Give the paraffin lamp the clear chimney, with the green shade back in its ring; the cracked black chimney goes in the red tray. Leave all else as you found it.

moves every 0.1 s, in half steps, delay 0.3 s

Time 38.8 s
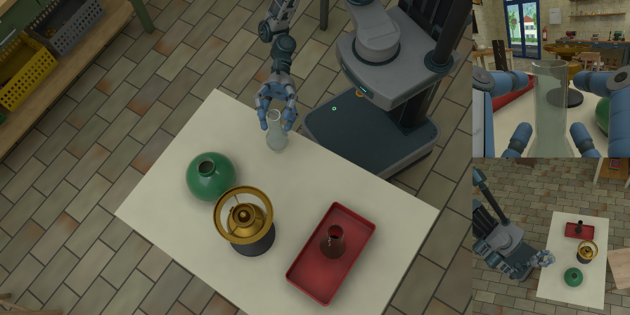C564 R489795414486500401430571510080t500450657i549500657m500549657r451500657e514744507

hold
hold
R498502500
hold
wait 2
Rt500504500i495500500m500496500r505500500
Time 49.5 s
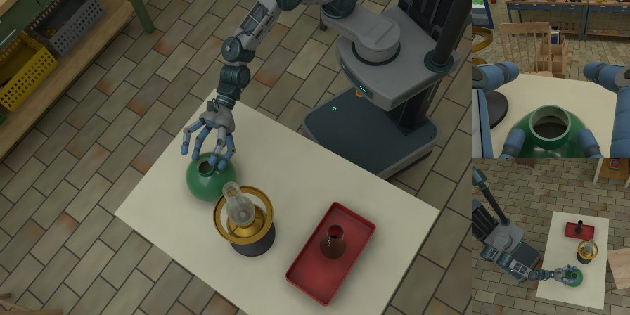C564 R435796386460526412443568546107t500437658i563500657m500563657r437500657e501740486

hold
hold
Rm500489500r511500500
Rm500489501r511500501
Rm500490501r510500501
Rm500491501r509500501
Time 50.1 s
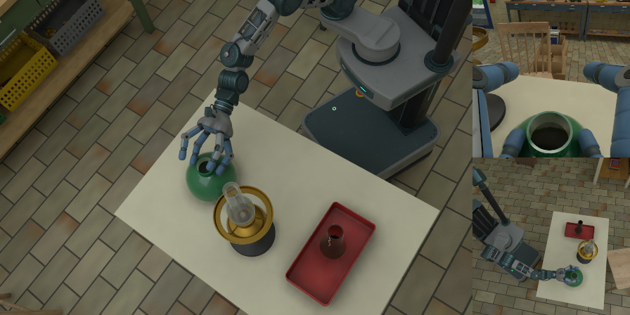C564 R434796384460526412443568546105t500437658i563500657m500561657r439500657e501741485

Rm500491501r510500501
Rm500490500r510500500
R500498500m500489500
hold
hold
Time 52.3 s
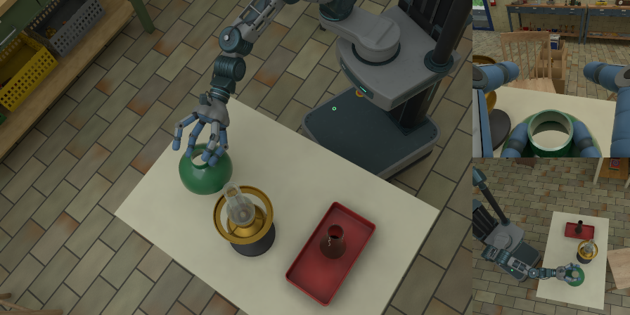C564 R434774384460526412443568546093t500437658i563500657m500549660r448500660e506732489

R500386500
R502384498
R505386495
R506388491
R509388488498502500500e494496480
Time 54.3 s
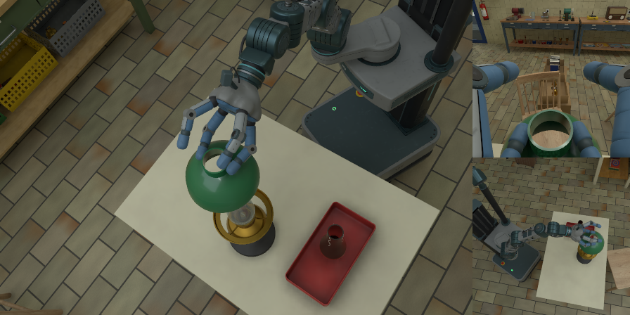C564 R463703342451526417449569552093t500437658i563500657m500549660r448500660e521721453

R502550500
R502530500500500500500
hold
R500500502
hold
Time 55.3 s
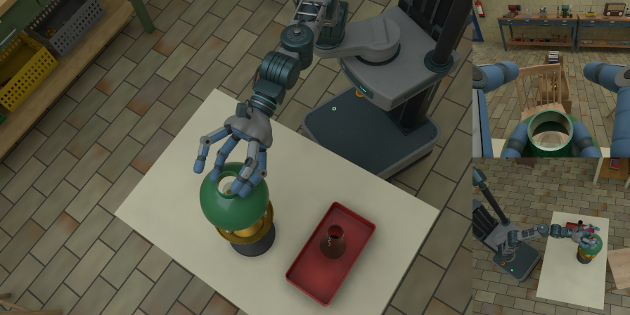C564 R465720340450526417449568552093t500437658i563500657m500549660r448500660e523721458

R500558502
R502564502
R502564502
R502560502
R502554500
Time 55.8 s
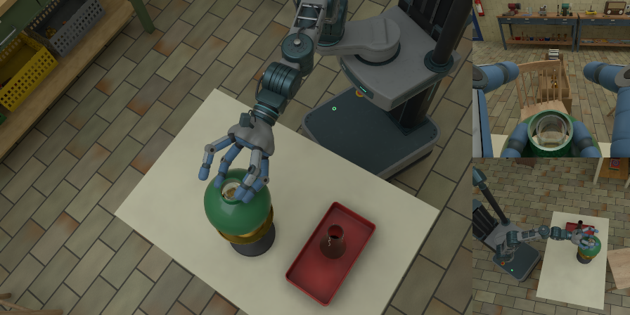C564 R465733340450525417449568552093t500437658i563500657m500549660r448500660e523722460

R502540500
R500530502
R500522502
R500518500
hold
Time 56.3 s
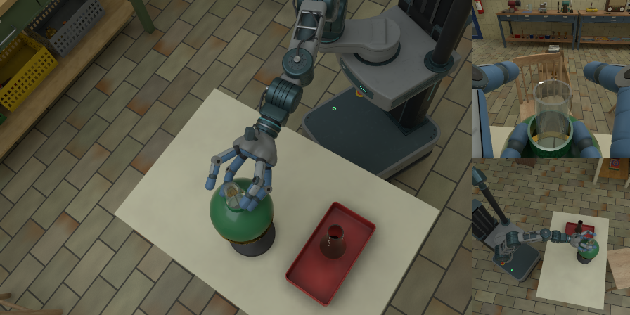C564 R465746340450526417449568552093t500437658i563500657m500549660r448500660e523724461

hold
R500500502
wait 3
R500502500m500495500r505500500
Rm500501500r499500500
Rt500498500i502500500m500502500r498500500
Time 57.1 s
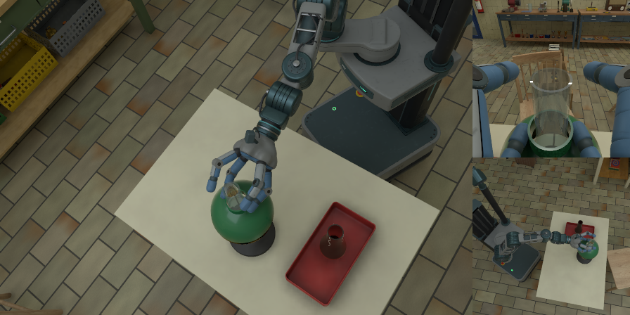C564 R465749340450525417449569552094t500437658i563500657m500550660r447500660e523724461

Rt500495500i505500500m500504500r496500500
Rt500489500i511500500m500515498r484500499
Rt500491500i509500500m500527496r478500497
Rt500498500i503500500m500519497r485500498
Rm500508499r495500499
R505494507
R512486521m500498500r502500500
R523474537
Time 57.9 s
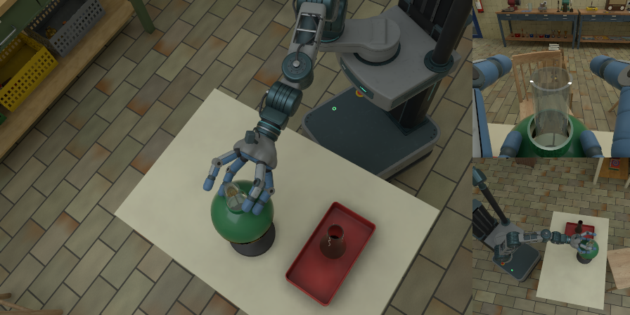C564 R465749340450526417449568552126t500428658i572500658m500573657r428500658e523724460

R532464552
R537458559
R538456563
R536456563
R535460556
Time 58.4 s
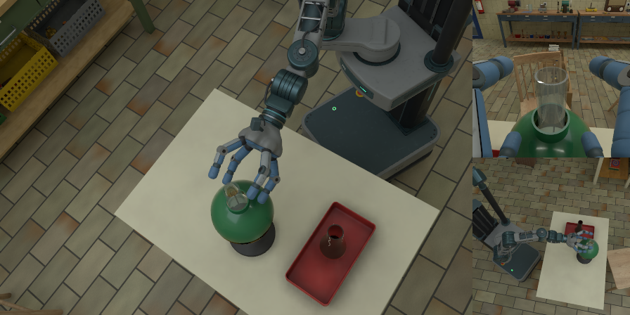C564 R471743349450525417449568552122t500429658i571500658m500571657r429500658e527719472

R529466547
R522476533
R512486521
R506494509
hold
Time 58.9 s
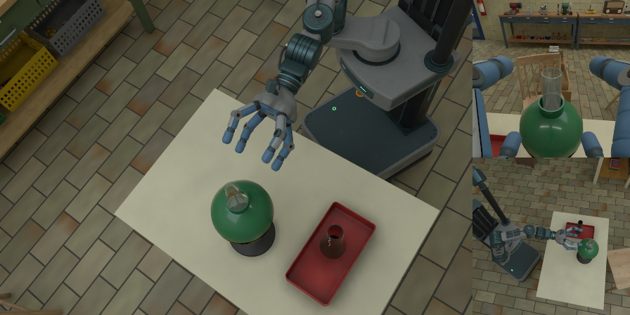C564 R480733364450525417449568552122t500429658i571500658m500571657r429500658e532714487

R500500498
hold
hold
hold
R500502500
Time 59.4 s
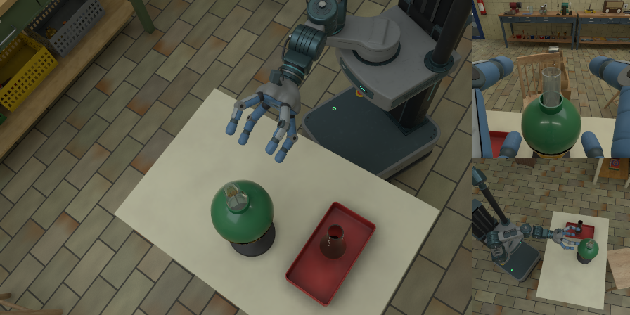C564 R481732365450526417449568552122t500429658i571500658m500571657r429500658e532714488

hold
hold
hold
hold
hold
hold
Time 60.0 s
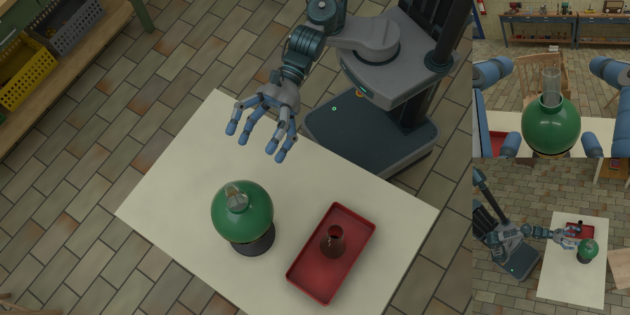C564 R481732365450526417449568552122t500429658i571500658m500571657r429500658e532714488

hold
hold
hold
hold
hold
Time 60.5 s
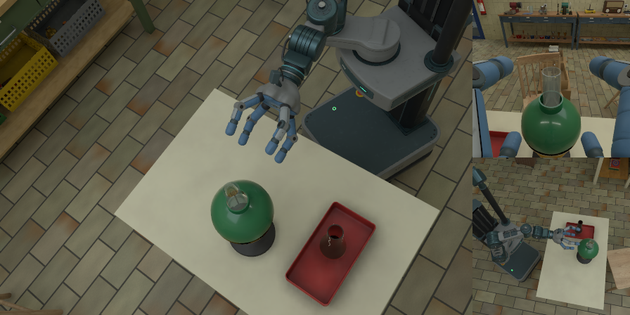C564 R481732365450526417449568552122t500429658i571500658m500571657r429500658e532714488

done
